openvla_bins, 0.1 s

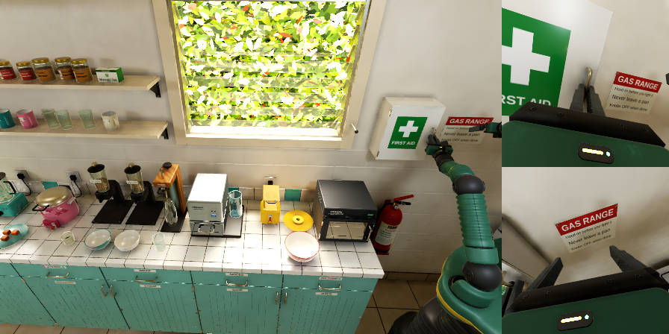R 1223 -190 1427, 19 -4 98, 98 12 -18, 108. L 1006 -164 1511, 21 -63 75, 98 12 -18, 10. Base. Camera 2228, 0 -83 -55

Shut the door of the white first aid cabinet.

128 128 128 128 128 128 250 129 128 127 128 128 128 0 128 128 128
